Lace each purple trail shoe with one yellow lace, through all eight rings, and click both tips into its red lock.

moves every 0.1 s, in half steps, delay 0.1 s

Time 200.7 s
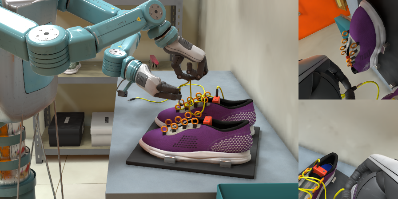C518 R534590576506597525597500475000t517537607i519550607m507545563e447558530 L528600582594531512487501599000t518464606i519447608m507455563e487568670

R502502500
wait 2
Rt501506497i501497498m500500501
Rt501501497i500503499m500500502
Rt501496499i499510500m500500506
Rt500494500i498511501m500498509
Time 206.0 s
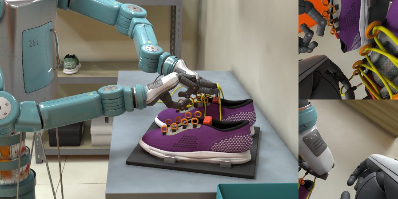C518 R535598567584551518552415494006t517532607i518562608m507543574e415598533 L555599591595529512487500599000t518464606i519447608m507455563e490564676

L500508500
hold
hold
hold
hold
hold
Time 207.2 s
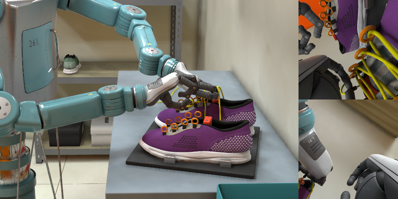C518 R535598567584551518552415494006t517532607i518562608m507543574e415598533 L555601590595529512487500599000t518463606i521447608m507455563e490565676

L500510500
L500516500t501492496i501507495
L500520500i501508495
L500520500t502490495i501510494
L500516500t503488493i502511492
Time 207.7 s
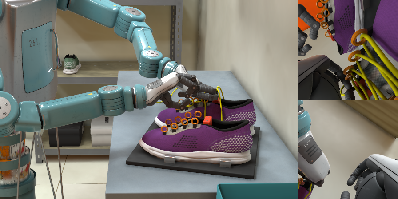C518 R535598567584551518552415494006t517532607i518562608m507543574e415598533 L555603591595529513487500599000t517464606i520447608m507455563e489566675

L500516502t504486492i501513491
Lt504485491i502514490
Lt505483490i503515490
Li503515489
hold
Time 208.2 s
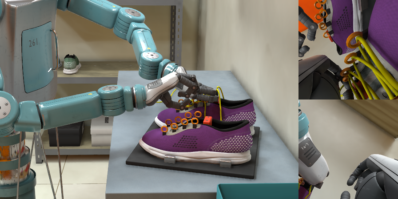C518 R535598567584551518552415494006t517532607i518562608m507543574e415598533 L555604591595528512487501599000t515463606i519447608m507455563e489567675

hold
L500508500
L500504500
L500498500
L500494500
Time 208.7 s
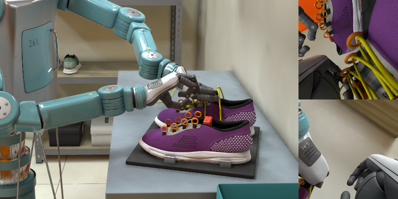C518 R535598567584551518552415494006t517532607i518562608m507543574e415598533 L555604591595529513487500599000t515463606i519447608m507455563e489567675

L500492500
Lt505487492i503513490
Lt504488493i503512491
Lt504486492i503514490
Lt503484491i503515489
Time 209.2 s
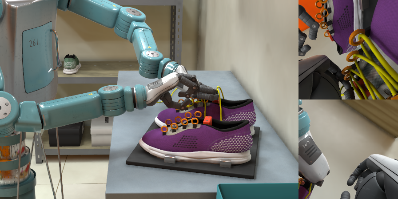C518 R535598567584551518552415494006t517532607i518562608m507543574e415598533 L555603591595529513487500599000t518463606i519447608m507455563e489566676

hold
L500502498i503515489
L498510499
L498514499
L500516500
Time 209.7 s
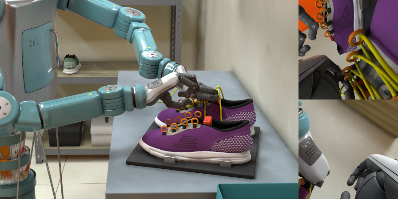C518 R535598567584551518552415494006t517532607i518562608m507543574e415598533 L555603591595528513487500599000t517463606i519447609m507455563e489567675

L500512500
L500506500
L500502500
hold
hold
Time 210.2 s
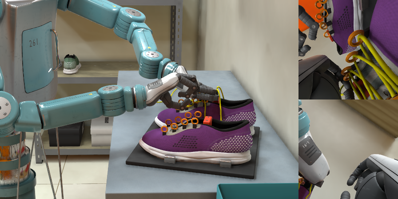C518 R535598567584551518552415494006t517532607i518562608m507543574e415598533 L555603591595529512487500599000t517463606i519447609m507455563e489567676

Rt500501499i500499499 Lt503491495i502509494
R500500500t500503499i500498499m500500498 L500500498t500499500i500501500
Rt500501500i500499500m500501500 Lt500501500i500499500
Rt500503499i500497499m500500498 L500498500t500502500i500498500
Rt500499501i500500501m500500501 Lt500502500i500497500
L500498500t500503500i500497500
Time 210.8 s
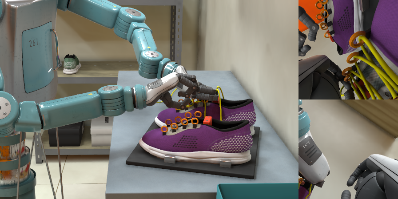C518 R535598567584551518552415494002t517534606i518560607m507543573e415598533 L555603591595529512487500599000t517465606i519446609m507455563e489567675

L496496499t500507501i499492499m500501504
L489488499500500502500t501505501m500502507e506486500
L485478498499496504500t501501500m500502507
L483466498498490509500m500500506
L484456496498482515500m500499505
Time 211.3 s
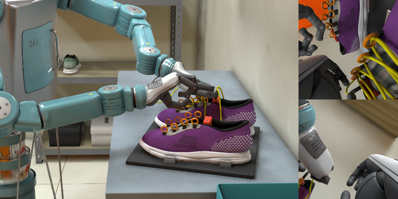C518 R535598567584551518552415494004t517533607i518561608m507543574e415598533 L552600590594531514485500599007t518469607i518437608m507457570e490564676

L489448499495478520500
L492456508494480524500
L497466521493484529500
L502478534490490533500
R500496502500502502500 L506484542488494534500
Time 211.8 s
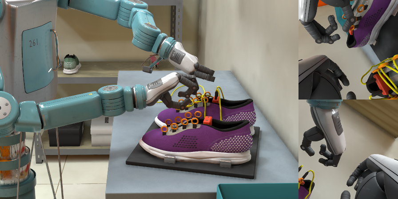C518 R535598567584551518552415494004t517533607i518561608m507543574e415598533 L550590593582551526470500595007t518469607i518437608m507456574e491558674

R500484510501504506500 L507488546486496534500
R500476516503504514500 L510490547486498534500e510480549
R499470521504508524500 L510490547486498536500
R498464525506512532500 L508490548486498536500
R498460532505512536500e557430473 L508492548486496534500
